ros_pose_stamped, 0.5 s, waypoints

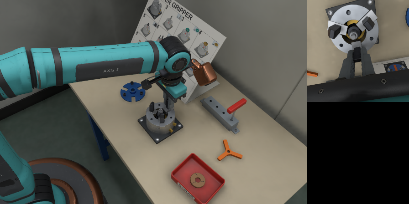R 624 -20 105, 0 0 -100, -17 99 0, 14. Camera 323 -507 840, 27 55 -79, 90 -44 0
pose: {position: {x: 0.6244, y: -0.0201, z: 0.1053}, orientation: {x: 0.085, y: -0.996, z: 0.002, w: 0.001}}
gripper: {position: 0.0136}

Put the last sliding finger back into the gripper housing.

pose: {position: {x: 0.6244, y: -0.0203, z: 0.0953}, orientation: {x: 0.085, y: -0.996, z: 0.001, w: 0.002}}
gripper: {position: 0.0000}
